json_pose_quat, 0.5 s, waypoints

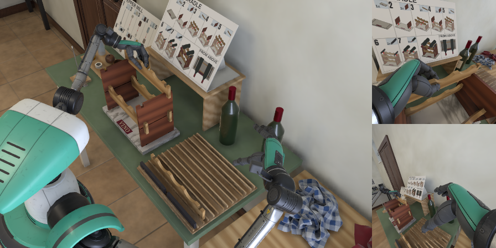R 511 -294 1315, -1 85 -53, 88 26 40, 96, tips 15 -12 123, 21 106 124, 4 106 125, -13 107 122, -28 104 102. L 610 421 1124, -2 -67 -74, -99 13 -10, 7, tips 16 -33 125, 22 -56 126, 4 -54 125, -13 -51 121, -27 -52 109. Base. Camera -35 -736 2087, 42 56 -71, 79 -61 0
{"right": {"position": [0.511, -0.294, 1.315], "rotation": [0.252, -0.445, -0.752, -0.417], "gripper": 0.096, "thumb": [0.015, -0.012, 0.123], "index": [0.021, 0.106, 0.124], "middle": [0.004, 0.106, 0.125], "ring": [-0.013, 0.107, 0.122], "little": [-0.028, 0.104, 0.102]}, "left": {"position": [0.610, 0.421, 1.124], "rotation": [0.239, 0.603, -0.712, 0.269], "gripper": 0.007, "thumb": [0.016, -0.033, 0.125], "index": [0.022, -0.056, 0.126], "middle": [0.004, -0.054, 0.125], "ring": [-0.013, -0.051, 0.121], "little": [-0.027, -0.052, 0.109]}, "base": [0.000, 0.000, 0.000]}

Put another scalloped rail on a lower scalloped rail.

{"left": {"position": [0.610, 0.421, 1.113], "rotation": [0.238, 0.604, -0.711, 0.269], "gripper": 0.000, "thumb": [0.016, -0.052, 0.119], "index": [0.021, -0.046, 0.122], "middle": [0.005, -0.050, 0.123], "ring": [-0.012, -0.048, 0.120]}}
